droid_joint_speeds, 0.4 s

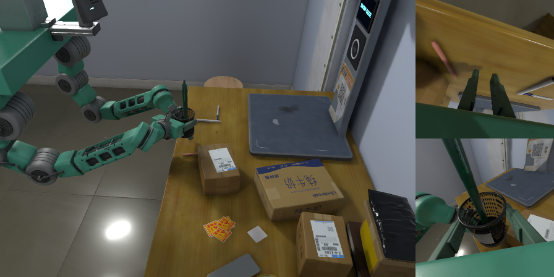R joints -5 -37 81 72 84 -85 151, 498 4 231, 43 85 -30, 89 -45 -2, 75. L joints -14 -16 34 100 138 107 -21, 502 141 29, 50 1 -86, -1 100 0, 24. Torso joints 132. Base. Camera 659 -985 963, -6 77 -64, 100 7 0

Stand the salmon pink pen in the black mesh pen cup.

[0.20, 0.17, 0.02, -0.16, 0.12, -0.18, -0.02, 0.33, -0.32, 0.15, 0.00, -0.15, -0.31, 0.14, 0.39, 0.77, 0.000, 0.000, 0.000, 0.000]
